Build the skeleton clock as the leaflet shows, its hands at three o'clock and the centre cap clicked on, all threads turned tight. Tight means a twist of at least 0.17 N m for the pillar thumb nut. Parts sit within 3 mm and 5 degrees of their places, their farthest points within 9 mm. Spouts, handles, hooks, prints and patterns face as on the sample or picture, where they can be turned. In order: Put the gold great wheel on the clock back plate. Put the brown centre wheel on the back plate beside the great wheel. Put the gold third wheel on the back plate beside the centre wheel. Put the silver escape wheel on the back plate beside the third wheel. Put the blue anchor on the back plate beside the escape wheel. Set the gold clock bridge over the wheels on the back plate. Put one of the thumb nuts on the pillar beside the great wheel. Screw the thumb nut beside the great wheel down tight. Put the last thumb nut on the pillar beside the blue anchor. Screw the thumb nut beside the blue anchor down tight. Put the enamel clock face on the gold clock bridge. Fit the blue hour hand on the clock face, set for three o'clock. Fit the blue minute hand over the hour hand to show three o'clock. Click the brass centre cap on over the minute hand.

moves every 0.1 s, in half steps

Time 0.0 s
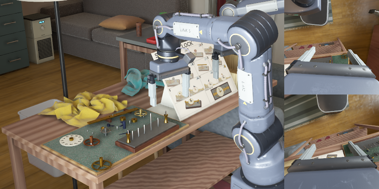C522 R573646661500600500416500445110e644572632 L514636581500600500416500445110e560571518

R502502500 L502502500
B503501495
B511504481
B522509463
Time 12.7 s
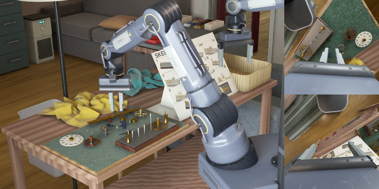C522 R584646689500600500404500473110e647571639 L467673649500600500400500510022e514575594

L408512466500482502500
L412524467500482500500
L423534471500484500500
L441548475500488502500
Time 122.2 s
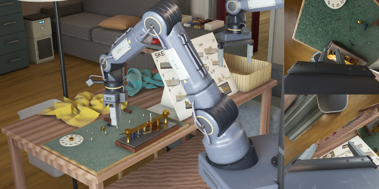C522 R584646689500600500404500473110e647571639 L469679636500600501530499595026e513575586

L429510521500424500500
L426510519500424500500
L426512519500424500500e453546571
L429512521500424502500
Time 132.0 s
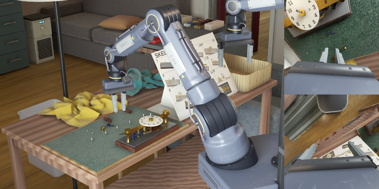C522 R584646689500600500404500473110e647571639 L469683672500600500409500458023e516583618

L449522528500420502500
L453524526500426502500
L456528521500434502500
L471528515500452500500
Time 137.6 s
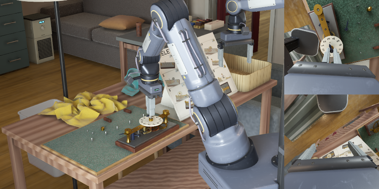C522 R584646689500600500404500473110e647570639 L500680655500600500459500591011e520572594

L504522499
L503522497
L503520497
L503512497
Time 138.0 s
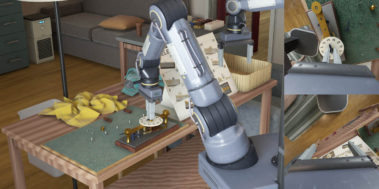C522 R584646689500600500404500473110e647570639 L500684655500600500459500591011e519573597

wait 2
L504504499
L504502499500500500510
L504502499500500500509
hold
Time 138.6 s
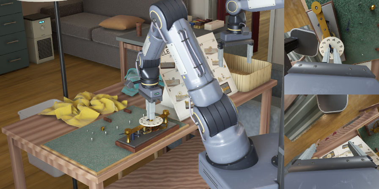C522 R584646689500600500404500473110e647571639 L500684655500600500459500591015e519573597

hold
L503498497
L503488497
L502476500500500500503
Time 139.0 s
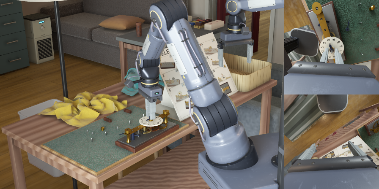C522 R584646689500600500404500473110e647571639 L500684655500600500459500591020e519573596

L498466500500498500500
L488464503500492500500
L465478510500480500500
L442498516498470500500
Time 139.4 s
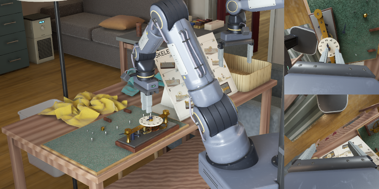C522 R584646689500600500404500473110e647570639 L495678657500600500450500587023e519572594

L425520522498462500500e477528569
L419536523500458500500
L434552518500464500500
L455560511500474502500
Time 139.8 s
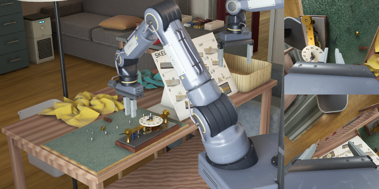C522 R584646689500600500404500473110e647571639 L480686661501600499430501571023e515577605

L479552505500486502500
L494534501
L503518497
hold
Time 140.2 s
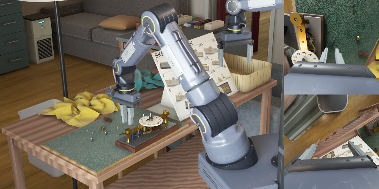C522 R584646689500600500404500473110e647571639 L478692662500600499427501568023e513581611

hold
hold
L504512499500502500500
L504524499500504500500
L504534499
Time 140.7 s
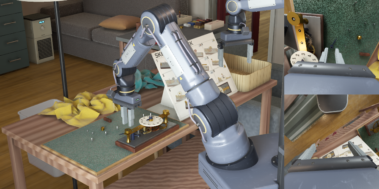C522 R584646689500600500404500473110e647571639 L478694662501600499428501569023e512582612

L503536497500502502500
L503534497
L503524497
L504514499
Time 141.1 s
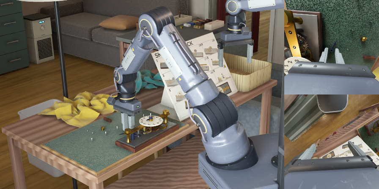C522 R584646689500600500404500473110e647571639 L478701662500600499428500570023e510585615

hold
hold
L501500498500500500477
hold
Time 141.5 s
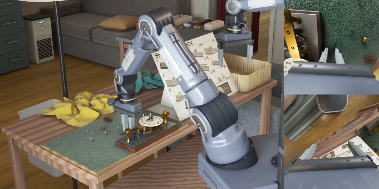C522 R584646689500600500404500473110e647571639 L478702662500600499428500570023e510585616

hold
hold
hold
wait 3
L503488497
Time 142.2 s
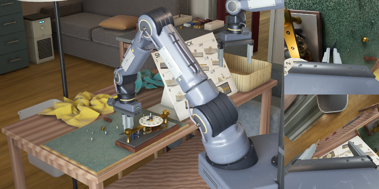C522 R584646689500600500404500473110e647571639 L478702662500600499428501570011e510585616

L503474497500498500500
L508450498500488500500
L514436497500474500500
L523434495500452502500
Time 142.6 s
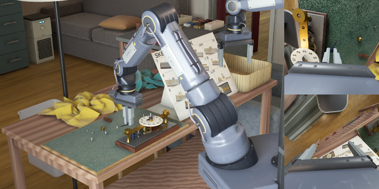C522 R584646689500600500404500473110e647571639 L479693662500600500423500563011e513581611

L531444491500434502500
L533458490500424500500
L533470490500422500500
L532478488500422500500
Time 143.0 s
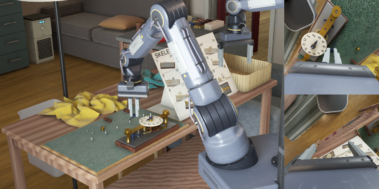C522 R584646689500600500404500473110e647571639 L486683660500600500401500512011e520575606

L533478490500422500500
L533478490500422500500e523494509
L533478490500424500500e523494509
L534478488500422500500
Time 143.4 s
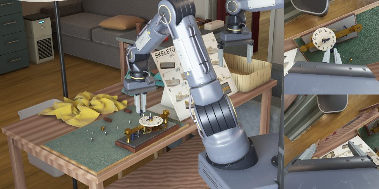C522 R584646689500600500404500473110e647571639 L492678658500600500409500458011e526572603

L532480488500422500500
L535480490500422500500
L533482490500424500500
L531488491500430500500
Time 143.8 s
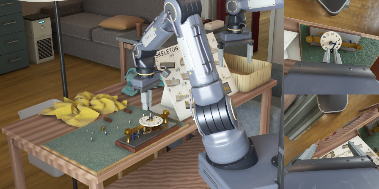C522 R584646689500600500404500473110e647571639 L498675656500600500444500417011e530570598

L526496490500438500500
L519506493500462500500
L509514496500486500500
L503512497500496500500
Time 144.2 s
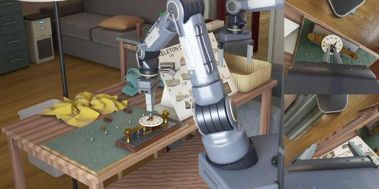C522 R584646689500600500404500473110e647571639 L500676655500600500464500407011e532569598

hold
hold
hold
L503504497
L503510497
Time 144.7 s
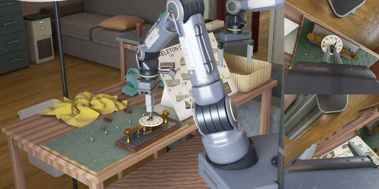C522 R584646689500600500404500473110e647571639 L500677655500600500465500406011e532569599

L503514497
L503512497
L503514497
L503516497
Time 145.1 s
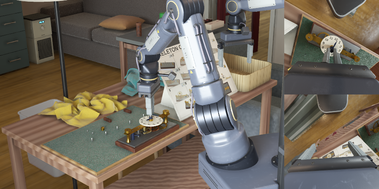C522 R584646689500600500404500473110e647571639 L500680655500600500465500406011e532570601

L503518497
L503516497
L504512499
hold
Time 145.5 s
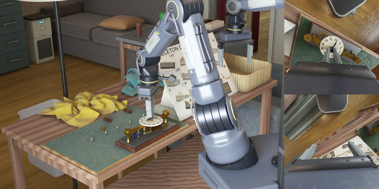C522 R584646689500600500404500473110e647571639 L500682655500600500465500406011e532570603

hold
L504502499
L504500499500500500510
L504498499500500500509
hold
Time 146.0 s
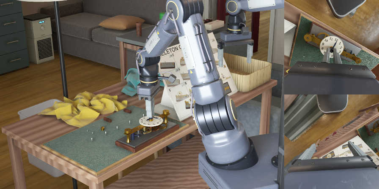C522 R584646689500600500404500473110e647571639 L500682655501600500465500406011e532571603

hold
hold
hold
L503498497
L503488497
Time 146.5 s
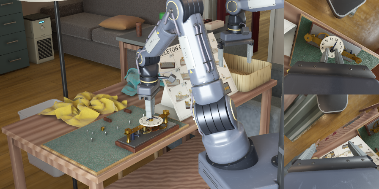C522 R584646689500600500404500473110e647571639 L500682655501600500465500406020e532570603

L501478498500498502504
L492470502500500502500
L479472505
L451482511
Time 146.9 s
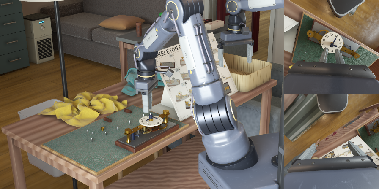C522 R584646689500600500404500473110e647571639 L496676657500600500465500406024e531570600

L426498519498502500500
L413512525
L406520526500502500500
L405526524
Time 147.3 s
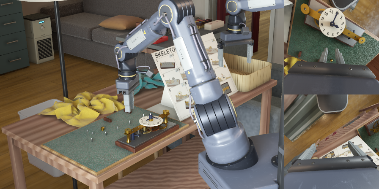C522 R584646689500600500404500473110e647571639 L478679662500600499463500407024e526575611

L407528524500502502500
L409530525500504502500
L413532525
L426534519
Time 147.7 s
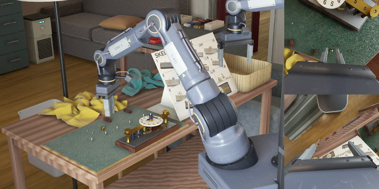C522 R584646689500600500404500473110e647571639 L461684667500600499462499408024e516585623

L442536516
L467532508
L490524502
L502512500500502502500
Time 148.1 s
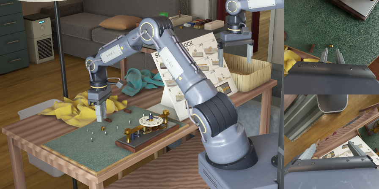C522 R584646689500600500404500473110e647571639 L452691670500600499462499408024e510593627

hold
hold
hold
L503512497
L504526499
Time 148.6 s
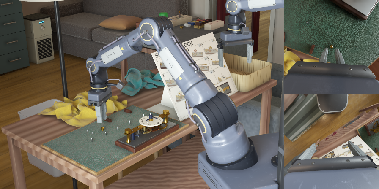C522 R584646689500600500404500473110e647571639 L452693670500600499461499408024e510593628

L504538499502500500500e482540527
L504538499
L503534497
L503526497
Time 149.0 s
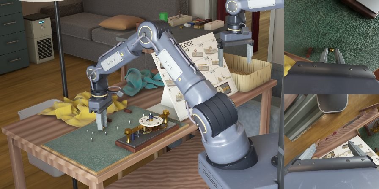C522 R584646689500600500404500473110e647571639 L452701670500600500461500408024e509597631

L503514497
hold
hold
L502500500500500500476
hold
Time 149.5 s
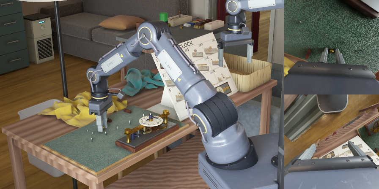C522 R584646689500600500404500473110e647571639 L452702670500600500461500408021e508598631

hold
L503498497
hold
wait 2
L503488497
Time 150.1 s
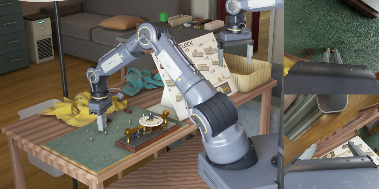C522 R584646689500600500404500473110e647571639 L452702670500600500461500408013e508598631

L507476496
L521458493
L538448489
L561442481
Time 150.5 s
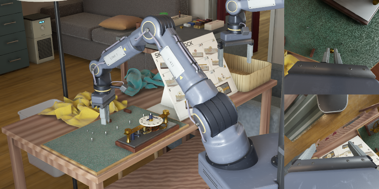C522 R584646689500600500404500473110e647571639 L457693669500600500461501408013e512592628

L583444476
L592448472
L594452472498500500500
L596456471
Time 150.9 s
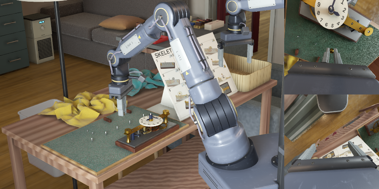C522 R584646689500600500404500473110e647571639 L475682663500600500461500408013e523579617

L596460471
L596462471
L592466472
L578478475
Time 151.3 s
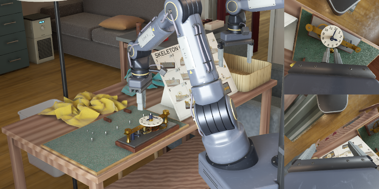C522 R584646689500600500404500473110e647571639 L492676658500600500461500408013e530571603

L561492481
L536506487
L519514493
L507512496
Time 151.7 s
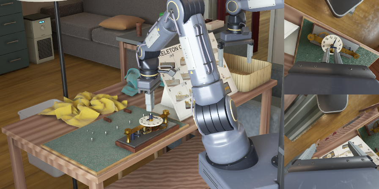C522 R584646689500600500404500473110e647571639 L500676656500600500461500408013e532569599

hold
hold
hold
L503502497
L503506497
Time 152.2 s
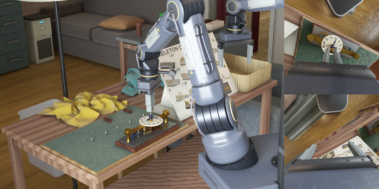C522 R584646689500600500404500473110e647571639 L500677656500600500461500408013e532569599

L503510495
L503512497
L503512497
L503510497
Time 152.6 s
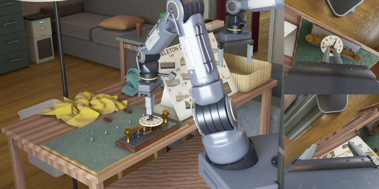C522 R584646689500600500404500473110e647571639 L500680655500600500461500408013e532570601

L503506497
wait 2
L503504497
L503508497
L503510497
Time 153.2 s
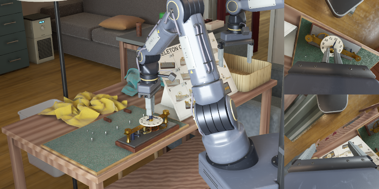C522 R584646689500600500404500473110e647571639 L500680655500600500461500408013e532570602

L503514497
L503516497
L503518497
hold
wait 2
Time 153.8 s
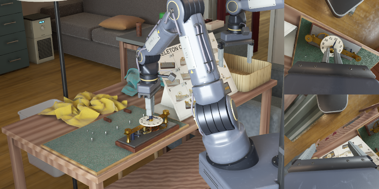C522 R584646689500600500404500473110e647571639 L500680655500600500461500408013e532570602

L503514497
L503508497
L503502497
L503498497
hold
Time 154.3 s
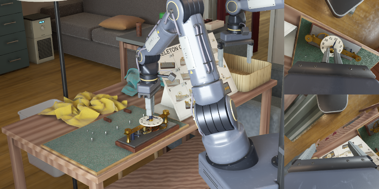C522 R584646690500600500404500473110e647571639 L500680655500600500461500408013e532570602

hold
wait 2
L503496497500498500510
L503496497500498500508
hold
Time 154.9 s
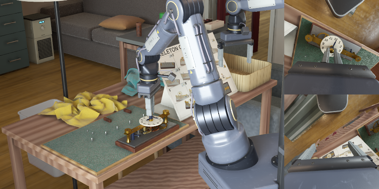C522 R584646689500600500404500473110e647571639 L500680655501600500461500408013e532570601

hold
hold
hold
L504496499
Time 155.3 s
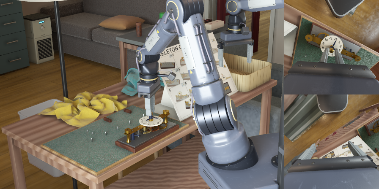C522 R584646689500600500404500473110e647571639 L500680655500600500461500408021e532570601

L504484499
L505464497500500502539
L505440497
L505424497
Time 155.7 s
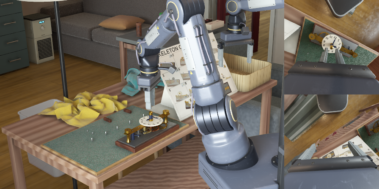C522 R584646689500600500404500473110e647571639 L500671655500600500461500408031e532569596

L503418497498500500500
L503428497
L506450499
L506472499
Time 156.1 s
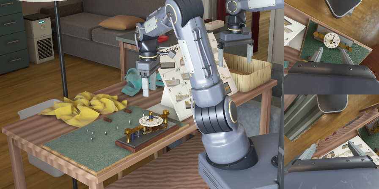C522 R584646689500600500404500473110e647571639 L500658656500600500461500408060e530568587

hold
hold
hold
hold
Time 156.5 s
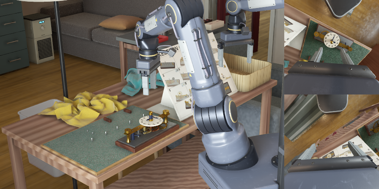C522 R584646689500600500404500473110e647571639 L500658656500600499461499408060e530568587

hold
hold
hold
hold
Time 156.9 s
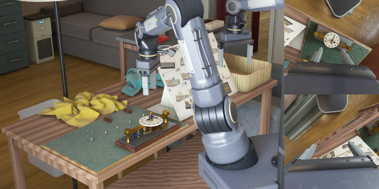C522 R584646689500600500404500473110e647571639 L500658656500600499461499408060e530568587

done
